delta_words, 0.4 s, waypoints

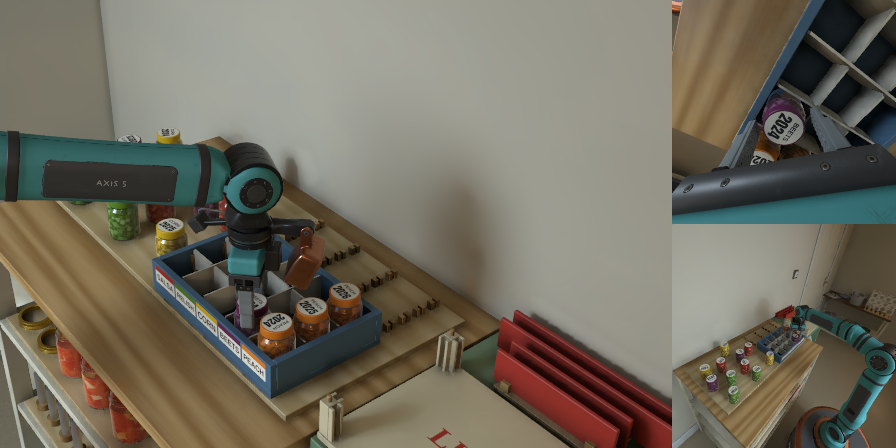R -106 843 1117, 0 100 0, 10 0 99, 68. Camera 946, 2 53 85, 100 -3 0

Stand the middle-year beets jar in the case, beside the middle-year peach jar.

R left 3 up 43 away 7
